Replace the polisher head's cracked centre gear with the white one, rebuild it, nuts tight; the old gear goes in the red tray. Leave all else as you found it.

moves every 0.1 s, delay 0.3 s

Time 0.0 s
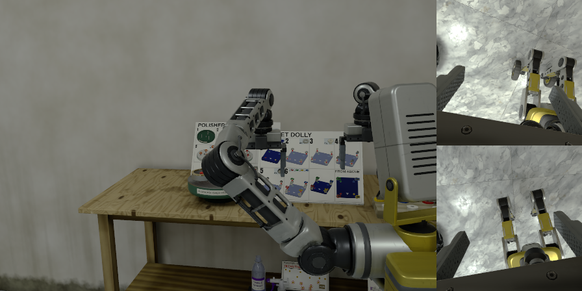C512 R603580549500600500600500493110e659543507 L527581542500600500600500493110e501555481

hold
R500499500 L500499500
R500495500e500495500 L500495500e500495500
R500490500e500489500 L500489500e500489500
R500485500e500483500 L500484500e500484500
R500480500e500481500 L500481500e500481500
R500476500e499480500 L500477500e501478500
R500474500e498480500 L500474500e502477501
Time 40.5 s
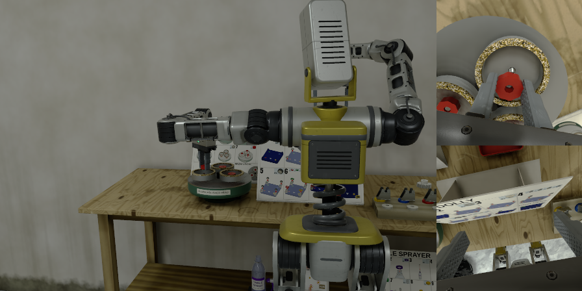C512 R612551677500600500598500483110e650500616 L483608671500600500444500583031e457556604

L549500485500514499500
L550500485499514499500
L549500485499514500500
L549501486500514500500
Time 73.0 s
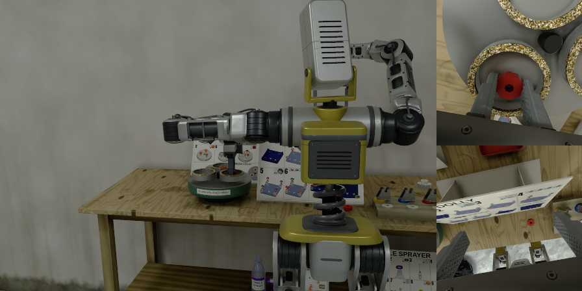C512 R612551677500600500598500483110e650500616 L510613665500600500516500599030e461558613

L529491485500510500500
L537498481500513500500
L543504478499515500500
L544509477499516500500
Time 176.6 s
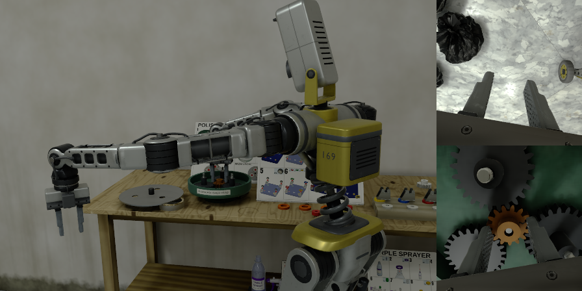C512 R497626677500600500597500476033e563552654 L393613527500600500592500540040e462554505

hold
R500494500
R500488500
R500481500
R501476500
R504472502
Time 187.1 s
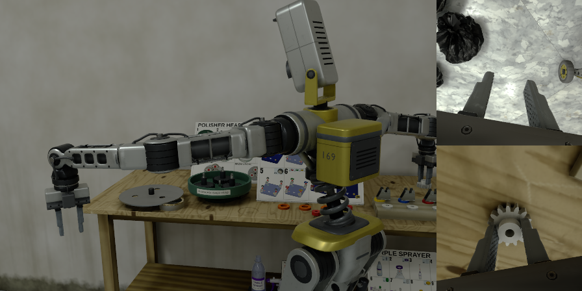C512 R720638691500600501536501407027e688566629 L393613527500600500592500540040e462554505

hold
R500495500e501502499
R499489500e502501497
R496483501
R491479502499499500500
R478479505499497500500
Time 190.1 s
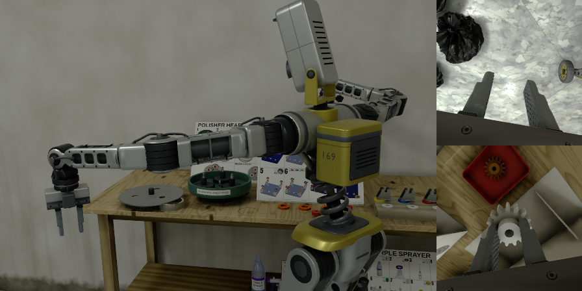C512 R615583705500600500574500432026e667545660 L393613527500600500592500540040e462554505

R453484489500497500500
R450493488500497501500
R448498487500497501500e464485510
R447500487500497500500
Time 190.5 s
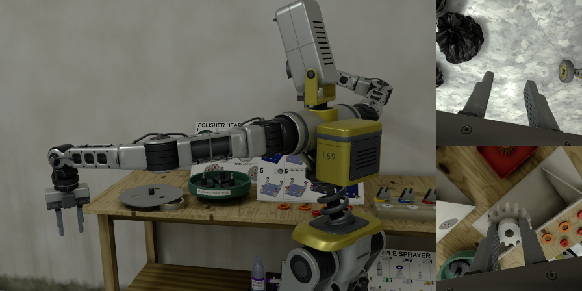C512 R595567700501600500577500436026e654536667 L393613526500600500592500540040e462554505

R447500487500497500500
R447501487500497501500
R448501487500497501500
R449505488500497501500
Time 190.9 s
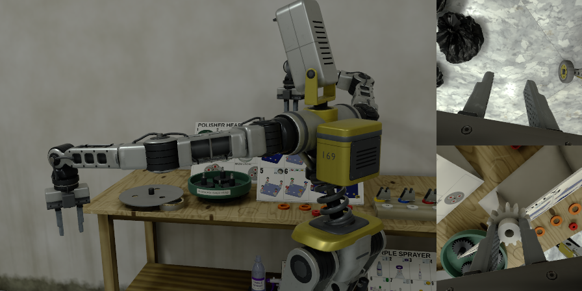C512 R575564695500600500579500439026e638529672 L393613527500600500592500540040e462554505

R451511489500497501500
R455521489500498500500e461503497
R459530490500498500500e464508497
R461535491501497501500e467512497
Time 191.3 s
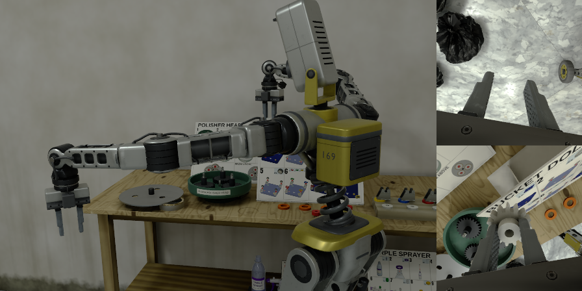C512 R549565689500600500582500443026e618527674 L393613527500600500592500540040e462554505

R462537491501497501500
R462538491500497500500
R462538491500497500500
R462538491500497501500
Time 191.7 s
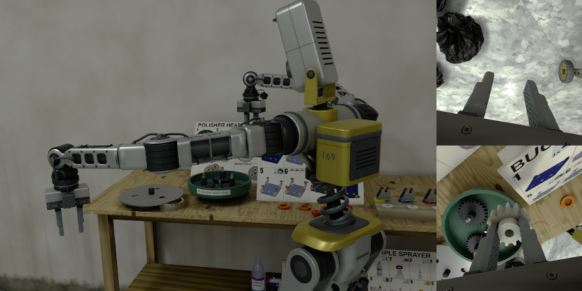C512 R530577684500600500584500446026e601530673 L393613527500600500592500540040e462554505

R463538492500497501500
R464539492501497500500
R468536493
R481522496501499501500
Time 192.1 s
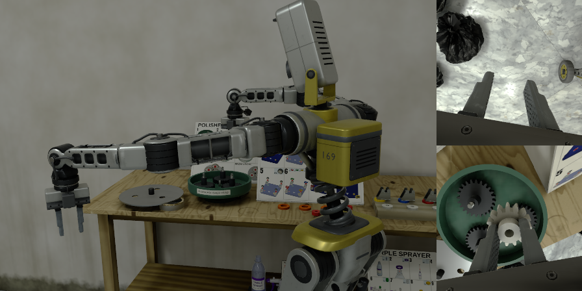C512 R513594680500600499587499450026e584539669 L393613527500600500592500540040e462554505

R494508500
hold
hold
hold
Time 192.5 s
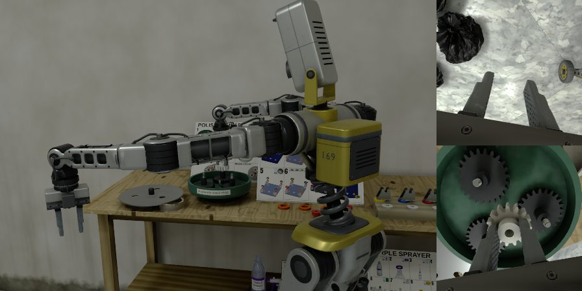C512 R500608677501600500588499452026e570548661 L393613526500600500592500540040e462554505

hold
R500499501
hold
R500500501
hold
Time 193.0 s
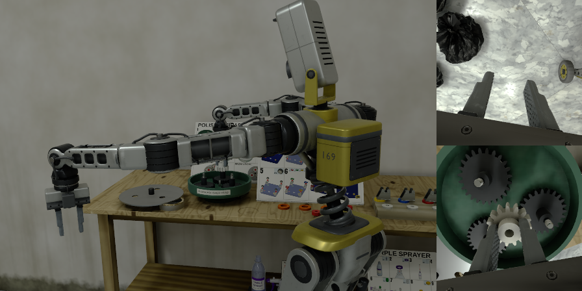C512 R500608677500600500588500452026e570548661 L393613526500600500592500540040e462554505

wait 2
R495515499500499500500
R490528498
R492526498
R497515499
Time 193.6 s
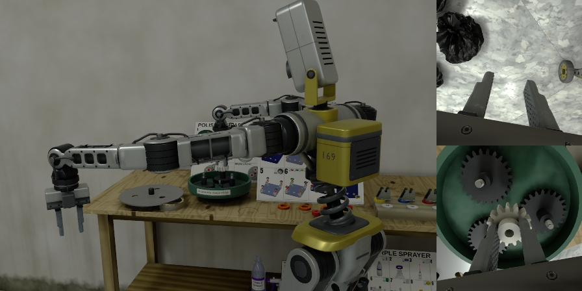C512 R500608677500600500588500452026e570548661 L393613527500600500592500540040e462554505

R500506500
R501502500
hold
hold
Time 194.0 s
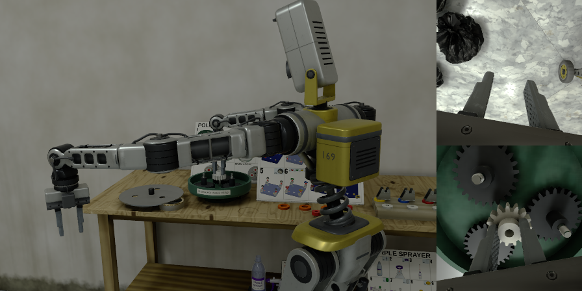C512 R497617677500600500588500453026e566554657 L393613527500600500592500540040e462554505

hold
R500501501
R500502501
R500504500
R500505500
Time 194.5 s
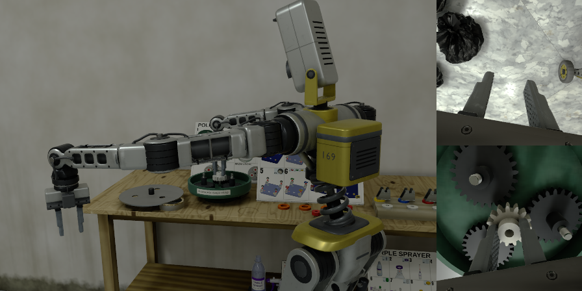C512 R497618677500600500588500453026e567554657 L393613527500600500592500540040e462554505

R500505500
R500505500
R500505500
R500505500
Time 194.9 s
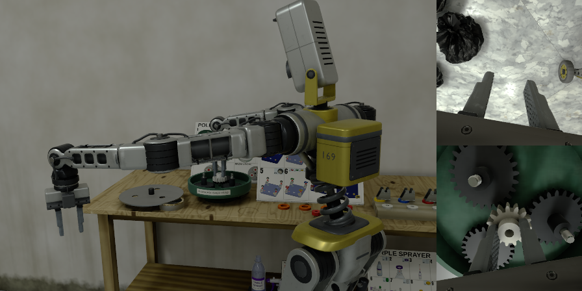C512 R497620677500600500588500453026e566555657 L393613526500600500592500540040e462554505

R500506500
R500506500
R500505500
R500505500
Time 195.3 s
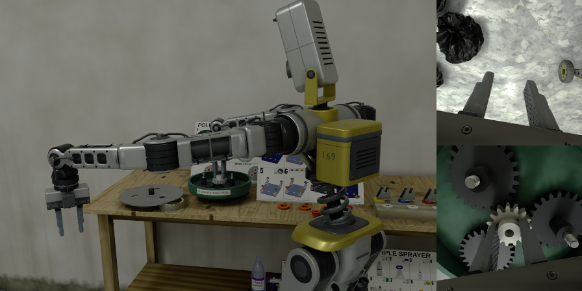C512 R497622677500600500588500453026e566556657 L393613527500600500592500540040e462554505

R500505500
R500505500
hold
R500501500
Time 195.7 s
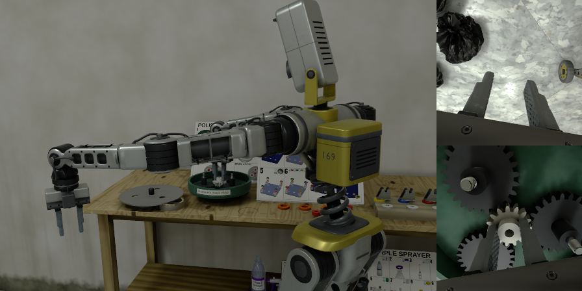C512 R497625677500600500588500453026e566558656 L393613527500600500592500540040e462554505

hold
hold
R500500500500500500519
hold
hold
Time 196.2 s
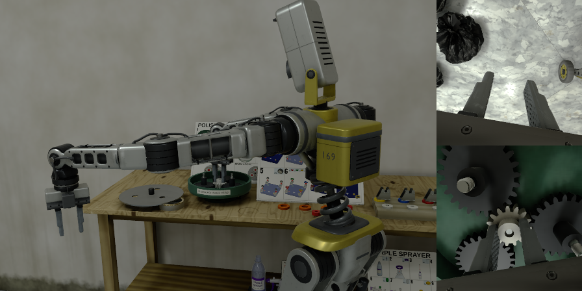C512 R497626677500600500588500453026e566558656 L393613527500600500592500540040e462554505

hold
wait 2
R500493500
R500485500
R500475500
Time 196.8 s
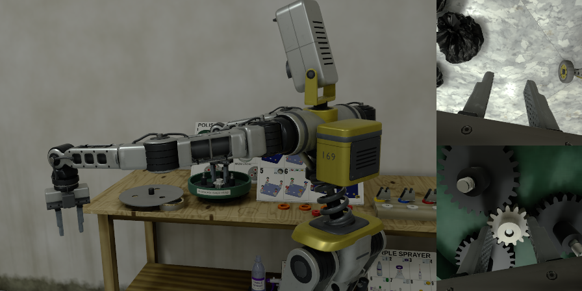C512 R497626677500600500588500453045e566558656 L393613527500600500592500540040e462554505

R501467500
R503459498
R505454497
R507452496
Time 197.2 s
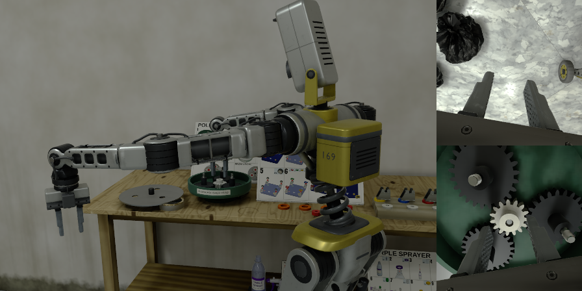C512 R497618677500600500588500453045e566555657 L393613527500600500592500540040e462554505

R508451495
R508450495
R509450495
R509451495
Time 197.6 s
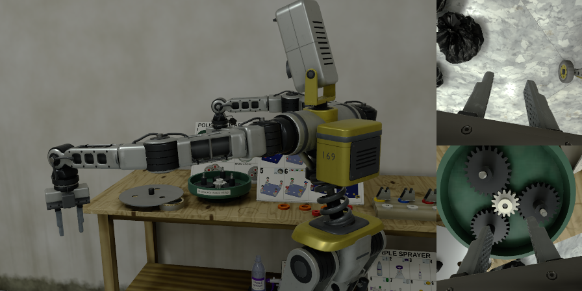C512 R500598675500600500588501453045e570544660 L393613526500600500592500540040e462554505

R508451495
R508452495
R508454495
R506463496
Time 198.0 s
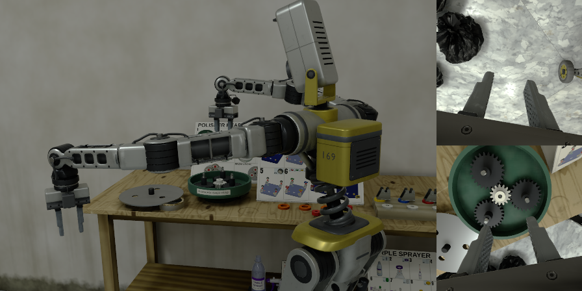C512 R503576673500600500588501453045e574533660 L393613526500600500592500540040e462554505

R504473497
R502486499
hold
hold
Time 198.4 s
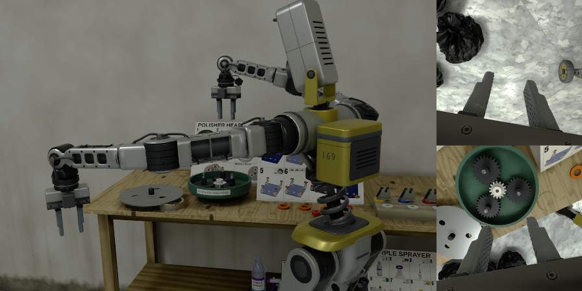C512 R506558671500600500588501453045e574524657 L393613527500600500592500540040e462554505

hold
B500500497
B500500489
B500500479
R501500501 L500500502 B500500468
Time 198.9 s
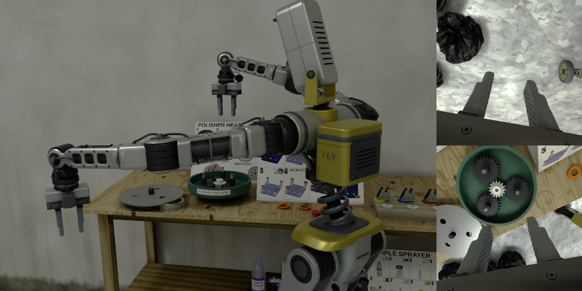C512 R507555671500600500588500453045e574522655 L393613527500600500592500540040e462554505

B500500457
R501500501 B500500447
L500500501 B500500440
R501500500 B500500434
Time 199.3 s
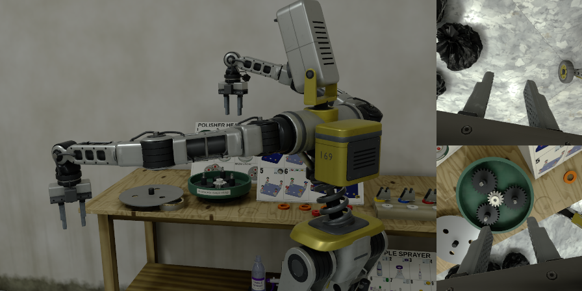C512 R515555676500600500585500447045e580522656 L391613541500600500594500533040e459554512

L500500501 B500500428
B500500424
B500500423
B500500423
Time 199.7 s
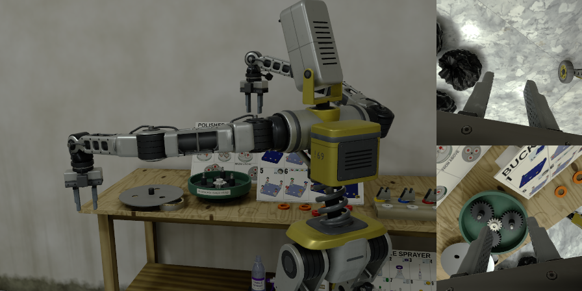C512 R535555685500600500575500434045e597522655 L390613573500600500599500517040e452554535

B500500424
B500500427
B500500432
B500500438
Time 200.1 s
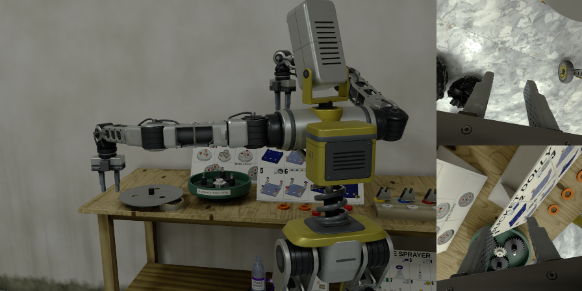C512 R570555693500600500555500416045e619522648 L400613623500600500600500491040e450554567

B500500446
B500500455
L499500499 B500500465
R499500500 B500500475
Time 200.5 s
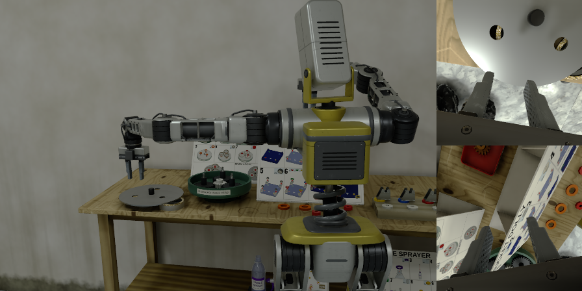C512 R597555693500600500537500407045e636522639 L416613658500600500596500471040e454554594

L499500499 B500500486
R498500500 L499500498
hold
hold
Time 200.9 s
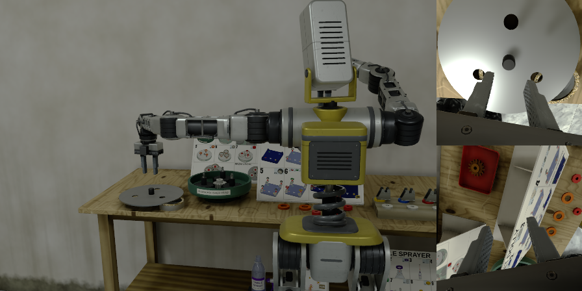C512 R609555691500600500527500404045e644522632 L427613673500600500592500462040e458554608

hold
hold
L500507500
L499514499
L499522499
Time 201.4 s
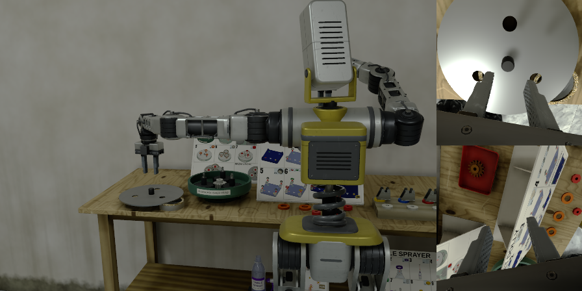C512 R609555691500600500527500404045e644522631 L426613673500600500592500461040e459554608

L498527499
L499527499
L499524500
L500521500500499500500
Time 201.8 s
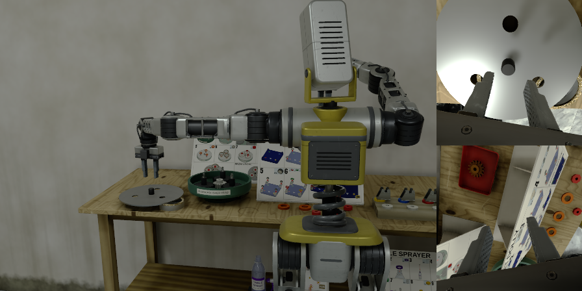C512 R609555691500600500527500404045e644522631 L426619673500600500592500462040e459555609

L500518500
L500514500
L500510500
L500506500
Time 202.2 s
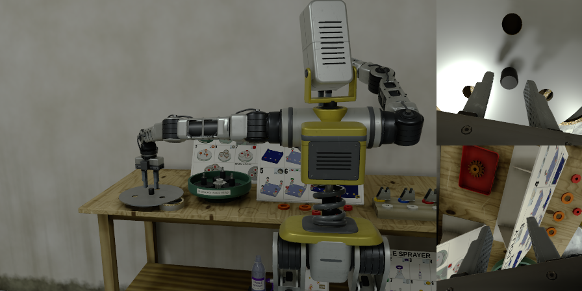C512 R609555691500600500527500404045e644522631 L426629673500600500592500462040e460558611

L500502500
hold
hold
hold
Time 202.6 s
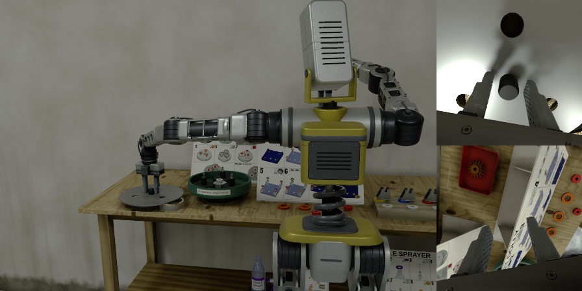C512 R609555691500600500527500404045e644522631 L426635673500600500593500462040e461559613

L500500500500500500460
hold
hold
hold
hold
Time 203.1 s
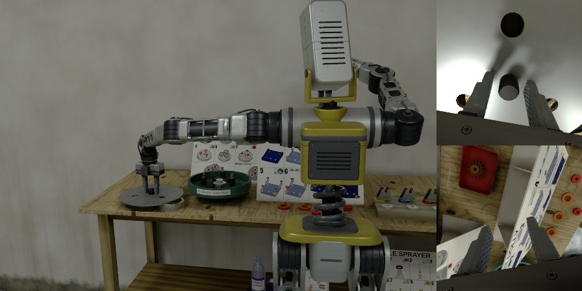C512 R609555691500600500527500404045e644522631 L426635673500600500593500462026e461559613

hold
L500494500
L501486500
L502472500
L506461501
L513455501500500500500
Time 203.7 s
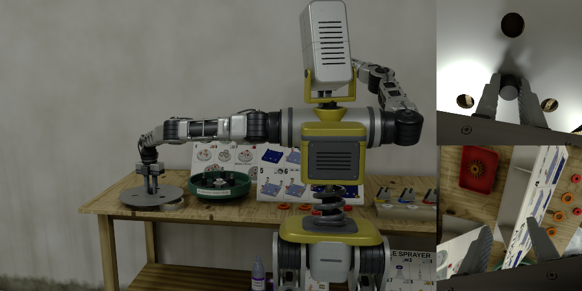C512 R609556691500600500527500404045e644522631 L426634673500600500593500462023e461559613

L522456502
L532463503
L541471503
L547479503
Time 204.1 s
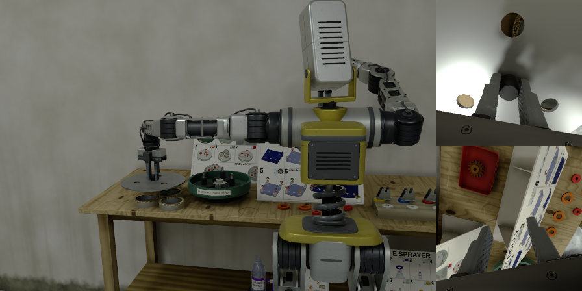C512 R609555691500600500527500404045e644522631 L430617673500600499593500462023e458555608

L550486503
L552491504
L553494504
L554495505
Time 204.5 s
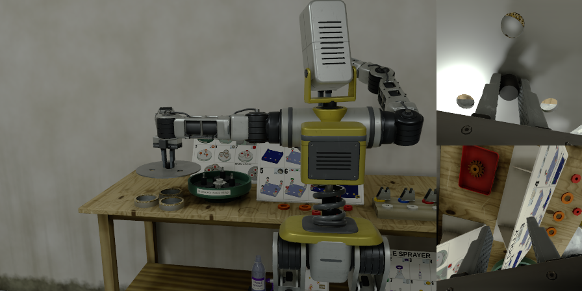C512 R609555691500600500527500404045e644522631 L448607674499600500593501462023e457553603

L555495504
L554495504
L552496504e506500519
L547502503e506499519
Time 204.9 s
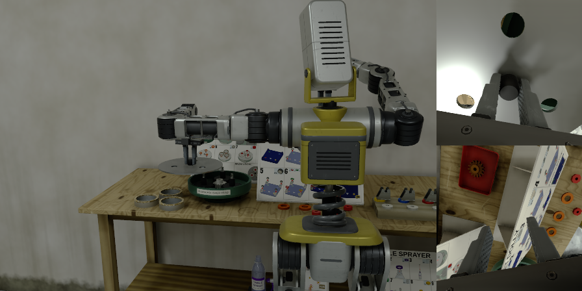C512 R609555691500600500527500404045e644522631 L471605676499600500593501463023e457553604

L540509502e506502516
L526518502e504504511
L513524501e503505506
L504519500e501503502
